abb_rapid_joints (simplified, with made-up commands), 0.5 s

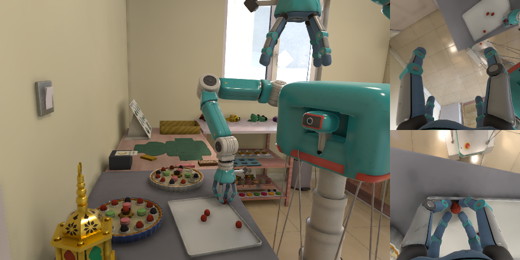R joints 91 45 -118 112 79 -47 53, 373 -191 786, 0 0 -100, 83 56 0, 23, tips 0 -18 123, 19 0 123, 0 18 123, -18 0 124. L joints 124 43 -88 44 -62 115 -59, 524 220 1296, 0 0 -100, 0 -100 0, 126, tips 0 73 123, 73 0 123, 0 -73 123, -73 0 123. Torso joints 445. Base. Camera 952 605 1272, -47 -85 -21, -88 48 2
T_ROB_R: MoveAbsJ [90.7,45.0,-118.2,112.5,78.5,-46.6,53.2], v10, fine, tool0;
T_ROB_R: g_MoveTo 23.1;
T_ROB_R: Set_thumb [0.0,-18.3,123.2];
T_ROB_R: Set_index [19.1,0.0,123.2];
T_ROB_R: Set_middle [0.0,18.2,123.5];
T_ROB_R: Set_ring [-17.9,0.0,123.6];
T_ROB_L: MoveAbsJ [124.3,43.0,-88.0,44.2,-62.2,114.7,-59.2], v10, fine, tool0;
T_ROB_L: g_MoveTo 126.1;
T_ROB_L: Set_thumb [0.0,72.7,123.1];
T_ROB_L: Set_index [72.8,0.0,123.1];
T_ROB_L: Set_middle [0.0,-72.8,123.1];
T_ROB_L: Set_ring [-72.8,0.0,123.1];
Set_torso [445.0];
Set_base [0.0,0.0,0.0];

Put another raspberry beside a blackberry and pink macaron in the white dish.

T_ROB_R: MoveAbsJ [90.4,44.8,-118.3,112.2,78.2,-46.5,53.4], v10, fine, tool0;
T_ROB_R: g_MoveTo 1.8;
T_ROB_R: Set_thumb [0.0,-12.1,121.8];
T_ROB_R: Set_index [10.3,0.0,120.8];
T_ROB_R: Set_middle [0.0,10.2,120.9];
T_ROB_R: Set_ring [-8.6,0.0,121.1];
T_ROB_L: MoveAbsJ [124.3,42.9,-88.0,44.1,-62.2,114.7,-59.3], v10, fine, tool0;
